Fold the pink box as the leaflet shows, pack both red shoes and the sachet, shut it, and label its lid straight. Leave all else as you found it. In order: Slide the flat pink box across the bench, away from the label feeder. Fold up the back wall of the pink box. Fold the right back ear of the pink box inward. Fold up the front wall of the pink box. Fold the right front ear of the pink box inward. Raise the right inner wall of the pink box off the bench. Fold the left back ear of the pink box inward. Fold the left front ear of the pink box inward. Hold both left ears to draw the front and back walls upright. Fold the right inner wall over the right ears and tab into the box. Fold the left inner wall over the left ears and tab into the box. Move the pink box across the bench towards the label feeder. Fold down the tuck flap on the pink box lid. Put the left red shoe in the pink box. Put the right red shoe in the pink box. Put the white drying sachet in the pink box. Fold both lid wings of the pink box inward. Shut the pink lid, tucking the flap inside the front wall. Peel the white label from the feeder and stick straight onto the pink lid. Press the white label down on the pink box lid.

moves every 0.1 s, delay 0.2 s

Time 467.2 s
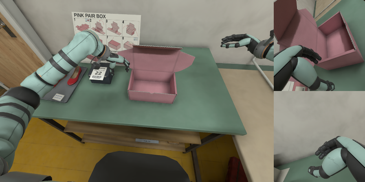C554 R592575363416539537542503591030t513518604i518560605m503561605e623582255 L477604355500600501412501452060t512497604i518424606m504424606e405581297 E506550

R470514492502490498500 L472498503500471500500e484499488
R489503496 L471498503500470500500
R498499498500499500500 L472499504500470500500
L472500505501471500500
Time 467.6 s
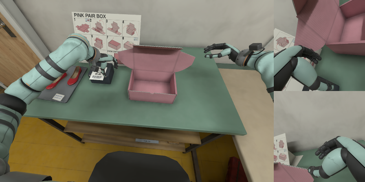C554 R580582360412540524527500596030t513518604i518560605m503561605e619588256 L466604356500600502437501422060t512497604i518424606m504424606e399581293 E506550

L472501506501471500500
L471501508500471500500
L471501509500471500500
L471502509501470501500
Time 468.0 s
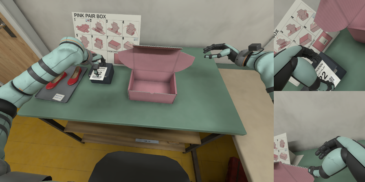C554 R580583360412540524526500597030t513518604i518560605m503561605e619588257 L454605360499600502478502402060t512497604i518424606m504424606e394580289 E506550

L471503510501470501500
L471502510500471500500
L470502510500471500500
L470503511501470500500
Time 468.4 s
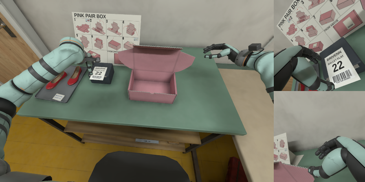C554 R580583360412540524526500597030t513518604i518560605m503561605e619588257 L441606364498600502523502403060t512497604i518424606m504424606e394579289 E506550

L471504511501470500500
L471503510500471501500
L471503510500471501500
L471503511500471500500
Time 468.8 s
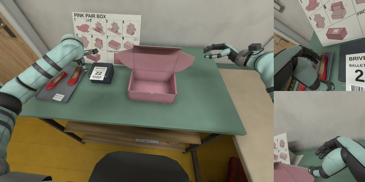C554 R580583360412540524526500597030t513518604i518560605m503561605e619588257 L427608370498600502564503423060t512497604i518424606m504424606e397579292 E506550

L471503511501471500500
L471503510501470500500
L471503510500470500500
L473503509500473500500
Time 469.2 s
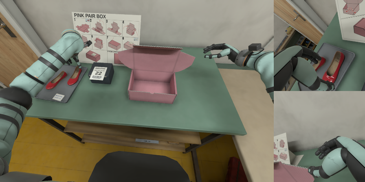C554 R580583360412540524526500597030t513518604i518560605m503561605e619588256 L414610375497600501591503459060t512497604i518424606m504424606e403579297 E506550

L484501505500484501500
L495500500500495501500
R500498498 L500499498
hold
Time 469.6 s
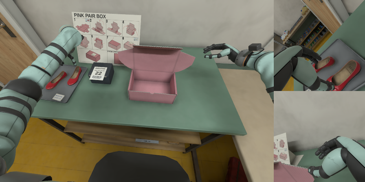C554 R580583360412540524526500597030t513518604i518560605m503561605e619588256 L405611378496600500599504490060t512497604i518424606m504424606e410576303 E506550

hold
hold
hold
R499499499
R499499499
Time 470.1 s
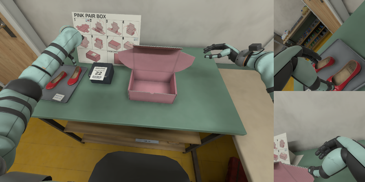C554 R580583360412540524526500597030t513518604i518560605m503561605e619588256 L405611378496600500599504489060t512497604i518424606m504424606e411576303 E506550

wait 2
L498519500501499500500
L496540502
L496543501500499500500
L498537500
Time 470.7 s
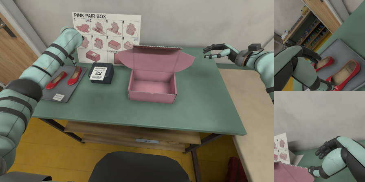C554 R580583360412540524526500597030t513518604i518560605m503561605e619588257 L405615379496600500599504490060t512497604i518424606m504424606e411577303 E506550

L500529499
L501519499
L500508498
L500501498
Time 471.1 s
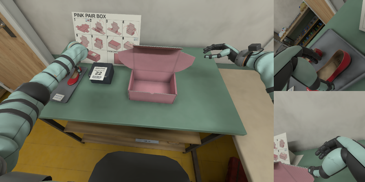C554 R580583360412540524526500597030t513518604i518560605m503561605e619588256 L404633379496600500600504491060t512497604i518424606m504424606e415581303 E506550

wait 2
Lt500502500
hold
L500498498
hold
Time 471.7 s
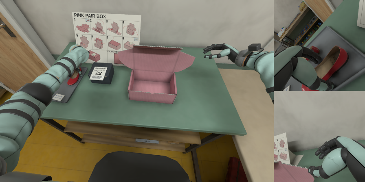C554 R580583360412540524526500597030t513518604i518560605m503561605e619588256 L404635379496600500600504491059t513496604i518424606m504424606e416581303 E506550

L500498498t500503500
hold
L500498498
Lt500503500
Lt500497500i500504500m500505500
Lt500496500
Li500504500m500505500
Lt500496500i500504500m500505500
Lt499496500i500504500m500505500
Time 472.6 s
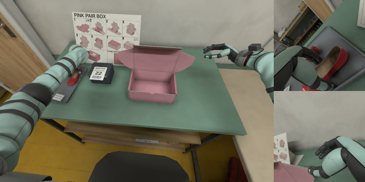C554 R580583360412540524526500597030t513518604i518560605m503561605e619588256 L404635379496600500600504491054t513495605i518427606m504428606e416581303 E506550

Li500504500m500506500
Lt500496500i500504500m500506500
Lt500496500i500505500m500506500
Lt500501500i500505500m500500499
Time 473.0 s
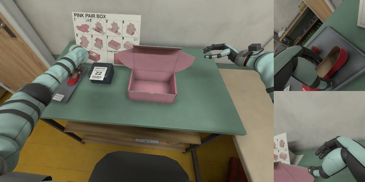C554 R580583360412540524526500597030t513518604i518560605m503561605e619588256 L404635379496600500600504491045t513490605i518432606m504434606e416581303 E506550

Li500506500
Li500506500
Lt500499500i500501500
Lt501492499i500504499m500502500
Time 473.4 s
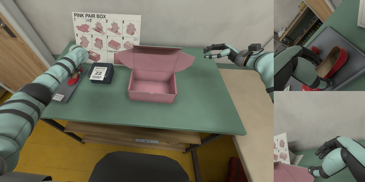C554 R580583360412540524526500597030t513518604i518560605m503561605e619588256 L404635379496600500600504491042t513491605i518438606m504435605e416581303 E506550

Lt501485498i500507498m500504499
Lt501481497i499511497m500506499
Lt501484497
L500490498t501483497i499512497m500506499
L500474498
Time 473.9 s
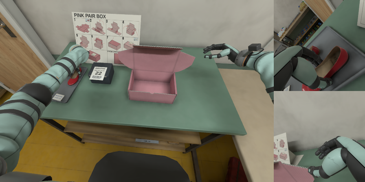C554 R580583360412540524526500597030t513518604i518560605m503561605e619588256 L404635379496600500600504491037t513488604i518439605m504437605e416581303 E506550

L499459498i500512497
L499448498e490485503
L500455498
L500477499
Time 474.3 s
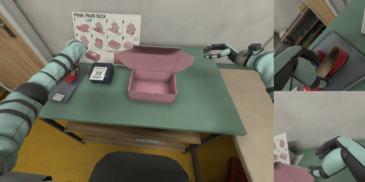C554 R580583360412540524526500597030t513518604i518560605m503561605e619588256 L404625379496600501600504491035t513487604i517441605m504438605e413580302 E506550

L500493499
hold
hold
hold
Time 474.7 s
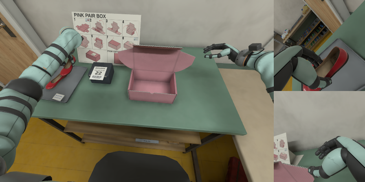C554 R580583360412540524526500597030t513518604i518560605m503561605e619588256 L404613379496600501600504491034t512487604i518441605m504438605e411576303 E506550

L517495492501512500500
L534492485502524501500
L538491481502527502500
L538491481502528501500
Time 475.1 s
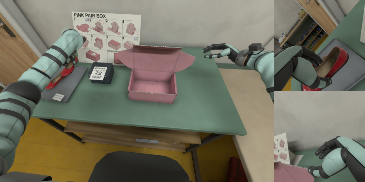C555 R580583360412540524526500597030t513518604i518560605m503561605e619588256 L409612377496600502598504478034t512487604i518441605m504438605e409578301 E506550

L539491482501529501500e486502488
L539491483501528501500e488499491
L539492483501528501500
L539492483501528501500
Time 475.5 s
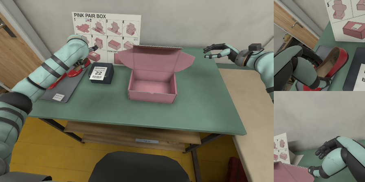C554 R580583360412540524526500597030t513518604i518560605m503561605e619588257 L426609370495600507579508440034t512487604i518441605m504438605e402583295 E506550

L538491483502528501500
L539491483502529501500
L542491482502529501500
L547491483501528501500
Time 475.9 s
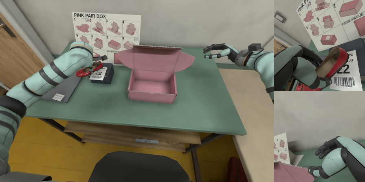C554 R580583360412540524526500597030t513518604i518560605m503561605e619588257 L445606362497599512542512410034t512487604i518441605m504438605e398583291 E506550

L553494486501522501500
L559496490501516500500
L562497493501511500500e538504522
L562497495500508500500
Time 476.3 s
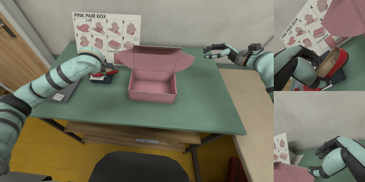C554 R580583360412540524526500597030t513518604i518560605m503561605e619588257 L465604356499599515512515402034t512487604i518441605m504438605e402584294 E506550

L561497495500507500500
L560498494501507500500
L560498494501507499500
L560499495501506499500e548495511
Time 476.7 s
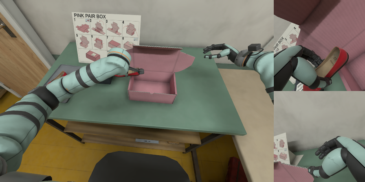C554 R579583360412540524526500597030t513518604i518560605m503561605e619588257 L492604354500599515500515401034t512487604i518441605m504438605e421586303 E506550

L558506496501506500500e546493508
L552516498500505500500e540496503
L535534501500503499500e526503497
L519548504501502499500e513510494
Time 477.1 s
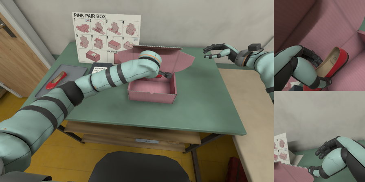C554 R579583360412540524526500597030t513518604i518560605m503561605e619588257 L519606353501599516490516402034t512487604i518441605m504438605e442584307 E506550

L508548504e507511493
L502542503e505510493
L500532501e503508494
L499524500e502506496
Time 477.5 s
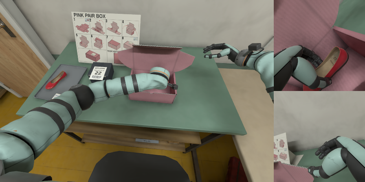C554 R579583360412540524526500597030t513518604i518560605m503561605e619588256 L528625354501599516488516402034t512487604i518441605m504438605e451587305 E506550

L498513500
hold
hold
hold
